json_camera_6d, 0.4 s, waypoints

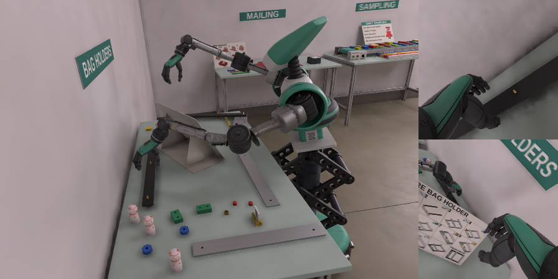R -187 -318 1539, 7 90 42, -83 28 -48, 44, tips 15 17 124, 21 76 125, 4 76 125, -12 77 122, -27 79 110. L -281 115 1326, 7 90 43, 99 -12 10, 68, tips 15 -5 125, 21 -88 125, 4 -88 126, -12 -89 122, -28 -91 109. Base. Camera 717, -7 -90 -43
{"right": {"position": [-0.187, -0.318, 1.539], "rotation": [0.557, 0.317, -0.767, -0.828, 0.285, -0.484], "gripper": 0.044, "thumb": [0.015, 0.017, 0.124], "index": [0.021, 0.076, 0.125], "middle": [0.004, 0.076, 0.125], "ring": [-0.012, 0.077, 0.122], "little": [-0.027, 0.079, 0.110]}, "left": {"position": [-0.281, 0.115, 1.326], "rotation": [-0.141, -0.415, 0.899, 0.988, -0.120, 0.100], "gripper": 0.068, "thumb": [0.015, -0.005, 0.125], "index": [0.021, -0.088, 0.125], "middle": [0.004, -0.088, 0.126], "ring": [-0.012, -0.089, 0.122], "little": [-0.028, -0.091, 0.109]}, "base": [0.000, 0.000, 0.000]}

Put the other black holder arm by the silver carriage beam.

{"right": {"position": [-0.187, -0.318, 1.539], "rotation": [0.557, 0.317, -0.767, -0.828, 0.285, -0.484], "gripper": 0.044, "thumb": [0.015, 0.017, 0.124], "index": [0.021, 0.076, 0.125], "middle": [0.004, 0.076, 0.125], "ring": [-0.012, 0.077, 0.122], "little": [-0.027, 0.079, 0.110]}, "left": {"position": [-0.277, 0.153, 1.346], "rotation": [-0.132, -0.416, 0.900, 0.989, -0.117, 0.092], "gripper": 0.068, "thumb": [0.015, -0.005, 0.125], "index": [0.021, -0.088, 0.125], "middle": [0.004, -0.088, 0.126], "ring": [-0.012, -0.089, 0.122], "little": [-0.028, -0.091, 0.109]}, "base": [0.000, 0.000, 0.000]}
